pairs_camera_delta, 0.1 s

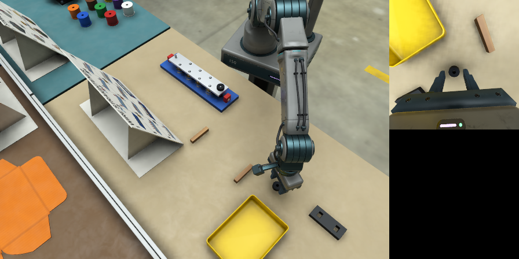R 260 167 893, 5 54 84, -31 -79 53, 44. Base. Camera 883, -4 -55 -83

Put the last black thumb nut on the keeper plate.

position x=+1 y=+5 z=+7 | base forward=+0 left=+0 turn_left=+0.0
